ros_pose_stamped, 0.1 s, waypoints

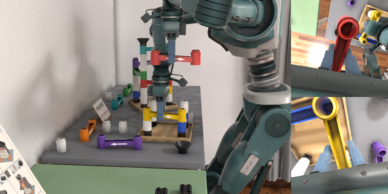R 336 98 94, 0 0 -100, 6 100 0, 37. L 290 240 326, 0 0 -100, 2 -100 0, 23. Base. Camera 222 1526 486, 12 -97 -22, -99 -12 -1
right_pose: {position: {x: 0.3364, y: 0.0976, z: 0.0941}, orientation: {x: 0.029, y: 1.000, z: -0.001, w: 0.001}}
right_gripper: {position: 0.0368}
left_pose: {position: {x: 0.2902, y: 0.2399, z: 0.3255}, orientation: {x: 1.000, y: 0.008, z: -0.001, w: 0.002}}
left_gripper: {position: 0.0228}
base: {forward: 0.0000, left: 0.0000, turn_left: 0.000}

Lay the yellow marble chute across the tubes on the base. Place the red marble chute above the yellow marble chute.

right_pose: {position: {x: 0.3320, y: 0.0931, z: 0.1231}, orientation: {x: 0.029, y: 1.000, z: 0.000, w: -0.002}}
left_pose: {position: {x: 0.2931, y: 0.2332, z: 0.3215}, orientation: {x: 1.000, y: 0.002, z: 0.000, w: 0.002}}
left_gripper: {position: 0.0000}
base: {forward: 0.0002, left: -0.0001, turn_left: 0.000}
